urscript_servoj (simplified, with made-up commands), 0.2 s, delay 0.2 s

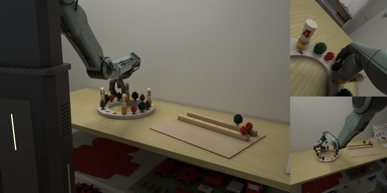R joints 7 35 59 35 -76 -80, 752 36 55, 17 -4 -99, 40 92 3, 41, tips 19 25 149, 31 85 151, 8 85 150, -13 49 75. Torso joints 647. Base. Camera -813 -559 506, 93 26 -26, 27 -96 1
servoj([0.1235, 0.6139, 1.0384, 0.6172, -1.3291, -1.3937])
rq_move(165)
set_thumb([0.019, 0.025, 0.149])
set_index([0.031, 0.085, 0.151])
set_middle([0.008, 0.085, 0.150])
set_ring([-0.013, 0.049, 0.075])
set_torso([0.647])
set_base([0.000, 0.000, 0.0000])

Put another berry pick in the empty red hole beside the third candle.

servoj([0.1259, 0.6115, 1.1400, 0.6053, -1.4085, -1.3340])
rq_move(162)
set_thumb([0.020, 0.025, 0.149])
set_index([0.031, 0.087, 0.150])
set_middle([0.008, 0.087, 0.150])
set_ring([-0.013, 0.049, 0.079])
set_base([0.000, 0.000, -0.0002])
